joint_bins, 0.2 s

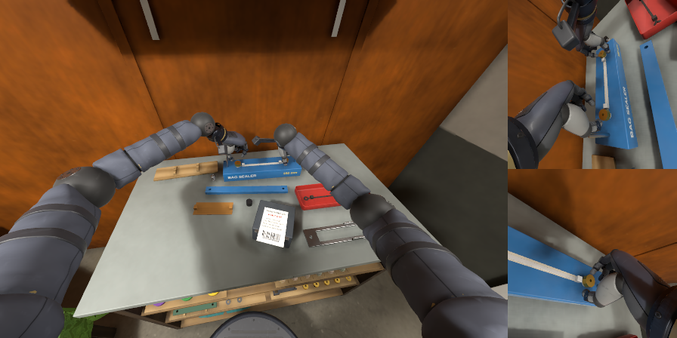R joints 61 14 -52 71 16 -86 43, 706 -139 71, 2 -19 -98, 99 -15 5, 21, tips 14 22 124, 15 72 125, 6 43 74, -10 40 65, -22 40 59. L joints 78 27 -75 72 79 -54 -21, 682 68 104, 19 5 -98, -50 87 -5, 18, tips 15 -24 124, 15 -71 125, 7 -44 74, -9 -40 65, -21 -39 59. Torso joints 630. Base. Head 0 43. Camera 133 0 547, 73 0 -68, 0 -100 0

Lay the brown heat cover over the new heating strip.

128 128 128 128 128 128 128 56 128 128 128 128 128 128 128 128 128 128 128 128 129 127 129 135 137 126 143 126 122 151 22 128 124 128 128 131 127 128 128 127 127 128 128 128 128 128 129 128 128 128 128 128
